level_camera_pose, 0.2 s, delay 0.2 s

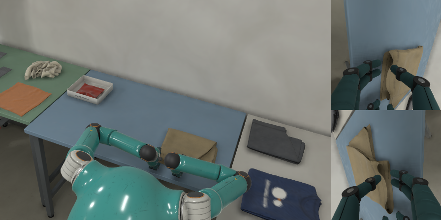R 190 1246 1210, 27 76 60, -32 65 -68, 20, tips 0 -19 146, 12 18 146, -12 18 147. L 73 1248 1251, 22 76 61, 24 -65 72, 20, tips 0 19 145, 12 -18 146, -12 -19 146. Base. Camera 2093, 5 60 80, 100 -9 0
R547812552527576560468565432020t500500500i500500500m500500500 L518812563522576561524435572020t500500500i500500500m500500500 B500500500

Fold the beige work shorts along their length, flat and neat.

R547806552524580554466559427020i500501501 L518806563520581556525441577020
